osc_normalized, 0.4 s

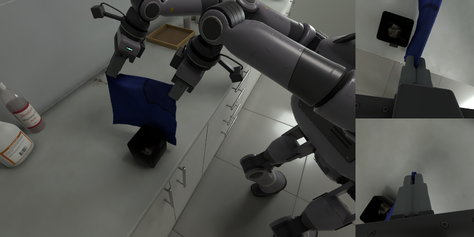R 704 -254 254, 60 -1 -80, 0 -100 1, 4. L 547 -114 255, 36 -27 -89, -58 -81 1, 5. Camera 617 265 599, -12 -64 -76, -97 22 -4

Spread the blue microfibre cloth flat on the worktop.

[-0.132, -0.135, -0.201, 0.005, 0.186, -0.046, 1.00, -0.107, -0.134, -0.171, -0.078, -0.078, -0.203, 1.00]
